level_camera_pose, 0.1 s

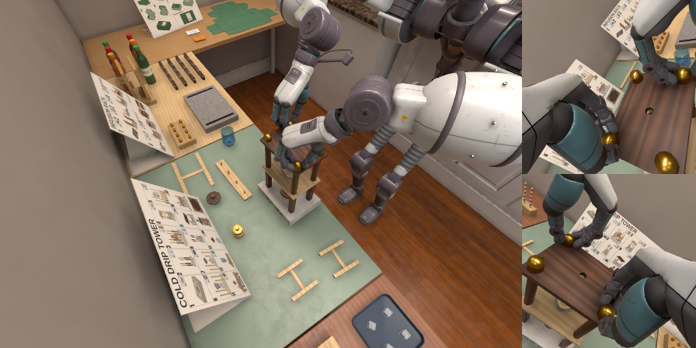R 69 533 573, 1 100 0, -75 0 -67, 15, tips 20 40 153, 34 77 154, 9 74 153. L 80 533 412, 0 100 -1, 99 -1 -15, 15, tips 22 -39 153, 33 -74 154, 8 -76 154. Base. Camera 861, -3 82 58, 100 4 0
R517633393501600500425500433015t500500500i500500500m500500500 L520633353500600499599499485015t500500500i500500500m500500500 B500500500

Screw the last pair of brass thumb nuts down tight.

R517633393500600500408500461000t505523492i497488496m500493497 L520633353500600500589500455001t501477492i499512496m500512495
